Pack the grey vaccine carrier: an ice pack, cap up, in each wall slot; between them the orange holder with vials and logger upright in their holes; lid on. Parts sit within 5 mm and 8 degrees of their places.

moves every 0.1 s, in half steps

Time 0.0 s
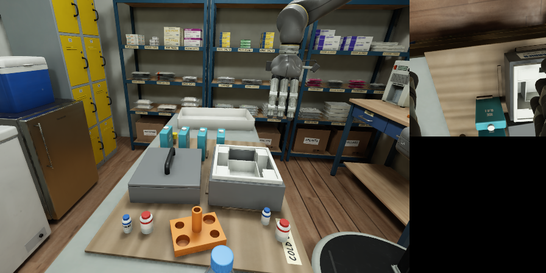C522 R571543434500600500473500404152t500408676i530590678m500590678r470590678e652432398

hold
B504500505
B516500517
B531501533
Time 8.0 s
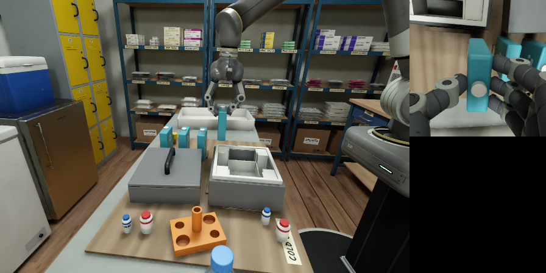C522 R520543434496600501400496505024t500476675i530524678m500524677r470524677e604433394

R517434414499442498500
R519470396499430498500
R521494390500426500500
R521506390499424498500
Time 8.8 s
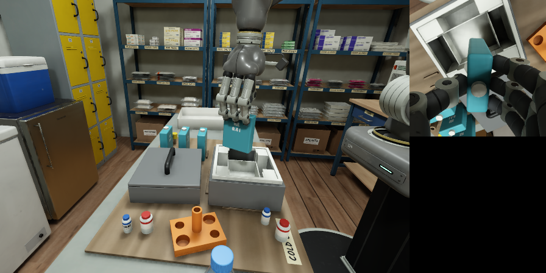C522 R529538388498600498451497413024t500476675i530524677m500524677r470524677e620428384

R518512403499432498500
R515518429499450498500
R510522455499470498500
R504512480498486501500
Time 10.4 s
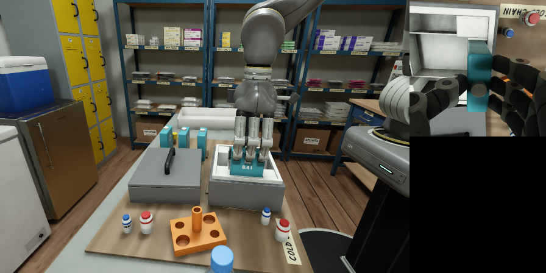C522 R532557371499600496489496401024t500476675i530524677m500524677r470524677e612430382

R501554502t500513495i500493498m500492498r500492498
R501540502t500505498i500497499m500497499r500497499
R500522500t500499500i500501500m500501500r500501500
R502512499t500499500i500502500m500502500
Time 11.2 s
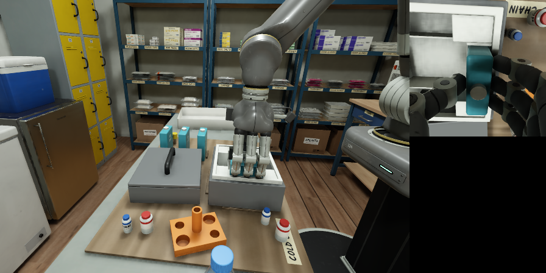C522 R532567372499600495489495401028t500474675i530526677m500526677r470526677e606431383

R502504499t500501500
R502508499
R499508498r500499500
R500508500
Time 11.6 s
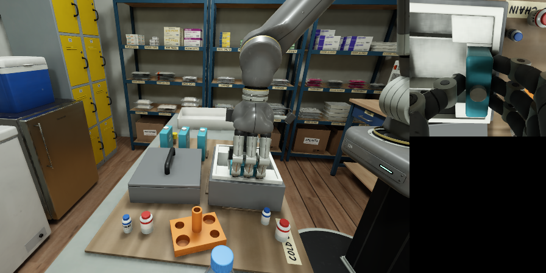C522 R532568371499600495489495401028t500474675i530525677m500525677r470526677e605432383

hold
Rr500499500
Rt500502500i500500501
hold
Rt500496500i500505501m500504501r500503500
R500502500t500494500i500506501m500506501r500505500
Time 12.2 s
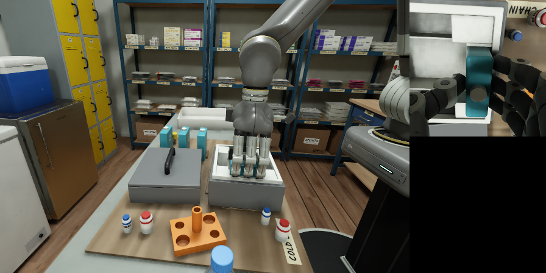C522 R532568371499600495489494401027t500474675i530525677m500525677r470525677e605432383

R500494500t500494500i500507501m500507501r500506501
R500478500i500507501m500507501r500503500
R500460500t500497500r500502500
R498444505502504499500i500501500m500501500
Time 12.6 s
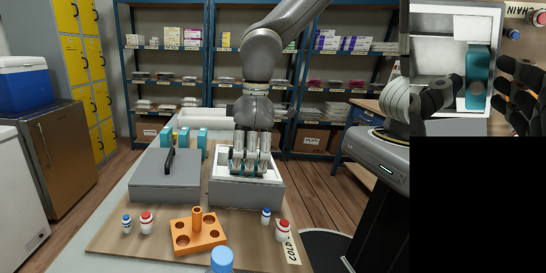C522 R532564371499600495489495401040t500468675i530532678m500532678r470530678e609431383

R493438517502512499500
R478446551500534500500i500499500m500499500
R463460584500556500500
R451482606499570498500
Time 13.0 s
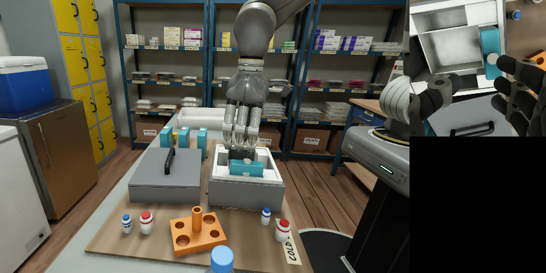C522 R527551382497600496464495407042t500467675i530532678m500532678r470531678e613429384

R448500614499576498500
R448508614502576499500
R449508615502576499500
R449506615501578502500
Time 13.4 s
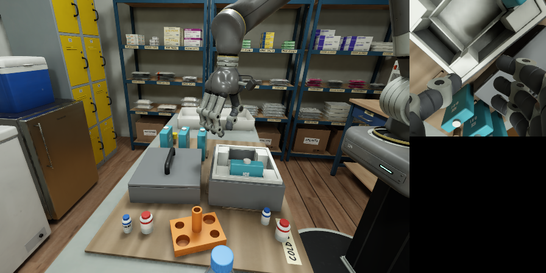C522 R516552408497600497418496443042t500467675i530532678m500532678r470531678e601434390

R447508616501578502500
R451510610502574499500
R453516600502568499500
R465522575501550502500
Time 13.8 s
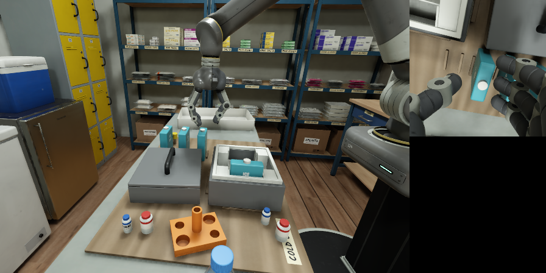C522 R505554433497600500400497497042t500467675i530532678m500532678r470531678e587441396

R480524545501528502500
R492514520503512501500
hold
R501498497501500502500
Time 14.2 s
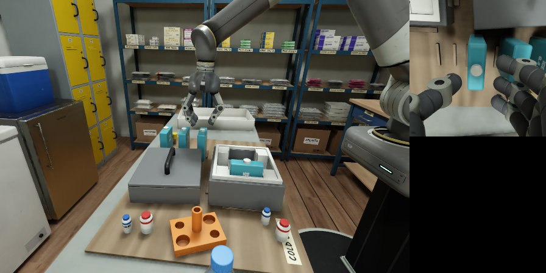C522 R502558439497600500401497511042t500467675i530532678m500532678r470531678e583445398

hold
R500504500
R499518498
R501532497t500503500i500496500m500495500r500497500
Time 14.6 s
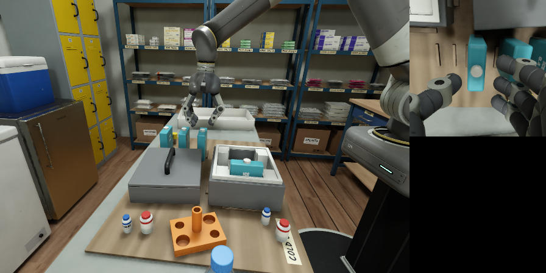C522 R502559439497600500401497511042t500467675i530532678m500532678r470531678e582445398

R501544497t500504500i500495500r500496500
R500548500i500495500m500495500r500496500
R500542500t500504501i500495500m500495500r500496501
R500528500t500504501i500495500m500495500r500496501
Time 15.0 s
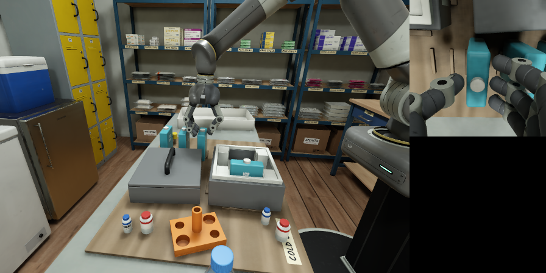C522 R502569438497600500401497511032t500470676i530526678m500526678r470527678e579448399

R500514500t500504500i500495500m500495500r500495500
Rt500506500i500495500m500499500r500494500
Rt500501500i500501500r500494500
Rt500507498i500497499m500496499r500497499
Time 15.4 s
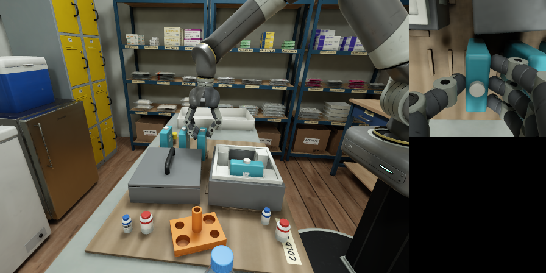C522 R502570439496600501401496511027t500473677i530523679m500524678r470523679e578448400

Rt500514495i500493497m500491497r500493497
R502498499t500520492i500489496m500489496r500491496
R502484499
R499464498i500489497m500489497r500490497
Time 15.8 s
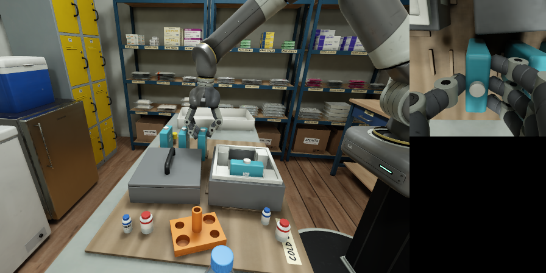C522 R502570438497600500401497511024t500474676i530522678m500522678r470522678e579448399

R499434498
R504412498
R515398486
R532398469498500501500
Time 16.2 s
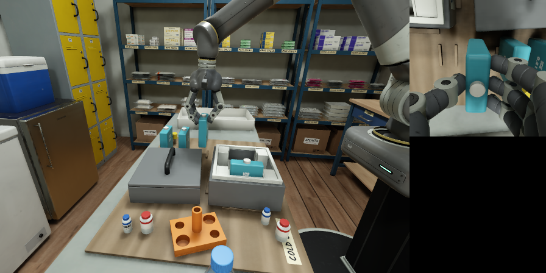C522 R503552437496600501401496511024t500474676i530522678m500522678r470522678e587442396

R555418447
R571444431
R580464422
R583476418496500497500
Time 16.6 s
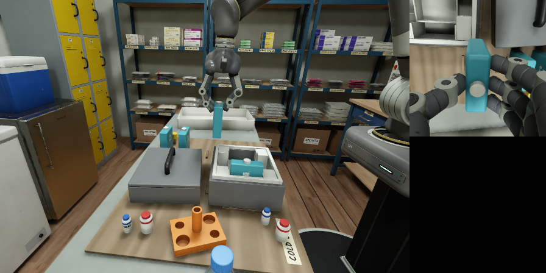C522 R518539423495600500401495511024t500474676i530522678m500522678r470522678e606432389

R585480417
R584482420
R585482417
R583486418497498499500
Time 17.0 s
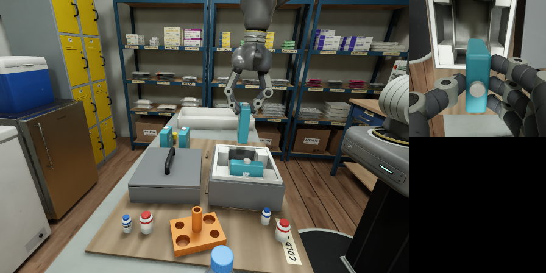C522 R534536407495600499401495511024t500474676i530522678m500522678r470522678e628427384

R576504426
R566522435496500497500
R542532458
R518534482
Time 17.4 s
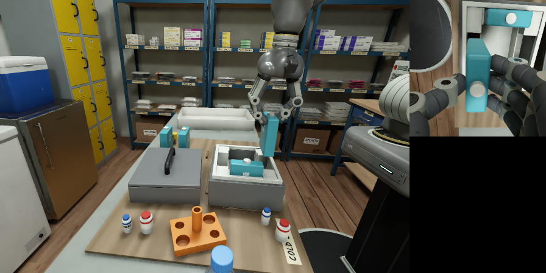C522 R550539391495600498401496510024t500474676i530522678m500522678r470522678e641426382

R505520496
R499504498
hold
hold
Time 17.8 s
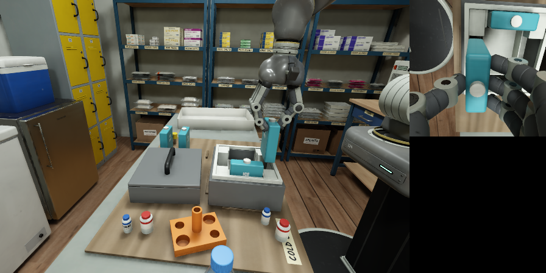C522 R551542390496600497401496510024t500474676i530522678m500522678r470522678e640426382

R500506500
R500516500501500502500
R500520500
R500518500
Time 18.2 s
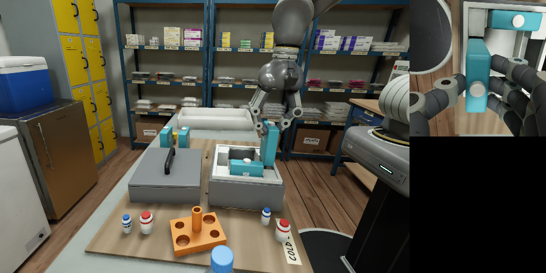C522 R551545390495600498401496510024t500474676i530522678m500522678r470522678e638426382

R499522498
R499530498
R499542498
R502554499
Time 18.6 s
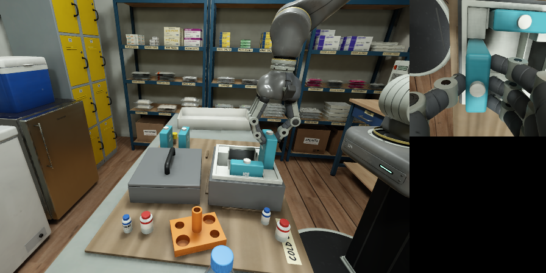C522 R551554390496600498401496510024t500474676i530522678m500522678r470522678e633426383

R502554499
R501548497t500514495i500492497m500492497r500492497
R499534498t500505498i500497499m500497499r500497499
R500522500t500499500i500501500m500501500r500501500
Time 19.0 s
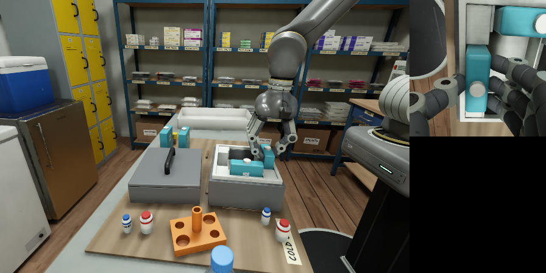C522 R551565390496600498401496510025t500474676i530522678m500522678r470522678e624427383

R500508500t500499500i500501500m500501500
Rr500501500
R502500499
hold
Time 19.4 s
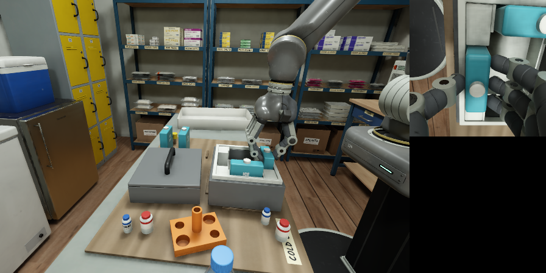C522 R551566390495600498401495510028t500472676i530524678m500524678r470524679e623427383

Rt500497500i500504500m500504500r500504500
R500498500t500494500i500508500m500508500r500507500
R500494500i500507500
R500480500t500498500i500503500m500503500r500503500
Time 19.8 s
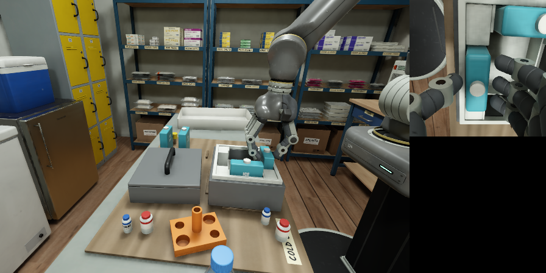C522 R551565390495600497401496510040t500467676i530530678m500531678r470530679e624427383

R500464500
R496448502
R490442507t500499500i500501500m500501500r500501500
R465446528
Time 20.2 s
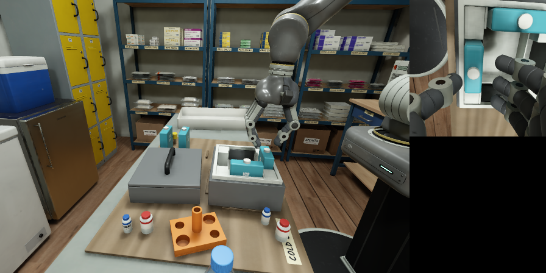C522 R549553391495600497401495510040t500467676i530531678m500531678r470531679e631426383

R436456551
R412478566
R404498573502500499500
R401508576
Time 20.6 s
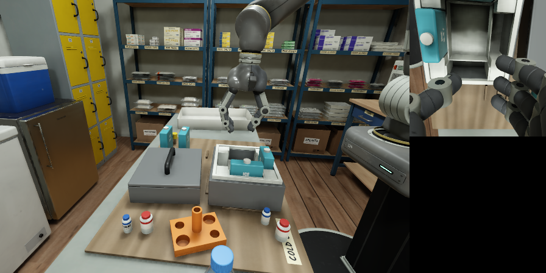C522 R529549406496600498401496510042t500467676i530531678m500531678r470531679e617428385

R401510576503500501500
R401510576
R401510576503500501500
R401510576
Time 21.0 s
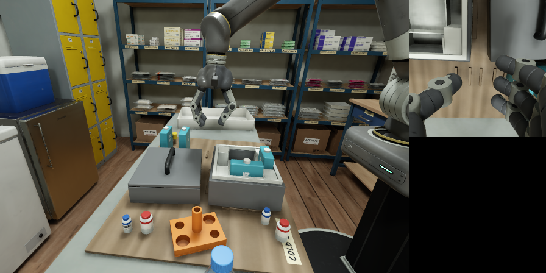C522 R507552423497600499401497510042t500466676i530531678m500531678r470531679e594437391

R401510576
R404512573503500501500
R412518566
R436524546
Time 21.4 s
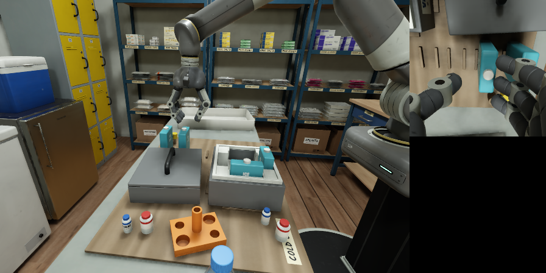C522 R487555438498600500401498510042t500466676i530531678m500532678r470531679e575451399

R462524527
R484512512
hold
hold
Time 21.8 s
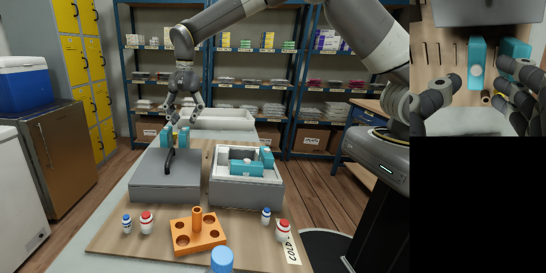C522 R484557441497600500401497510042t500466676i530531678m500532678r470531679e571456402

R501500497
R499504498
R501516497
R501532497t500505500i500495500m500495500r500495500
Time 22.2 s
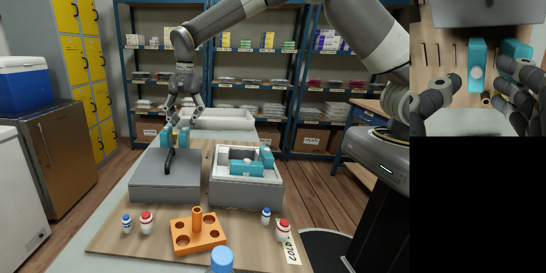C522 R484560440497600500401497510042t500467676i530531678m500531678r470531679e571456401

R501544497i500494500m500494500r500494500
R500550500501502502500t500505500m500494500r500494500
R501540502t500505500i500494500m500494500r500494500
R502528499t500505500i500494500m500494500r500494500
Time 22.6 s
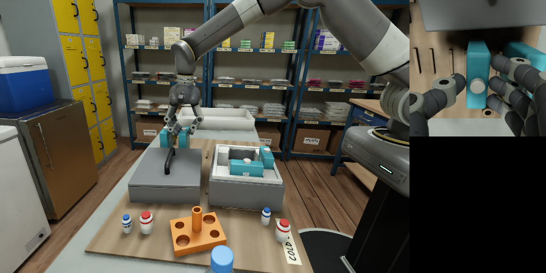C522 R484569440496600500401496511028t500473676i530524678m500524678r470524679e568458402

R502516499t500505500i500494500m500494500r500494500
Rt500504499i500498499m500498499r500497499
R502508499t500511496i500495498m500495498r500494497
Rt500518493i500492496m500491496r500491496
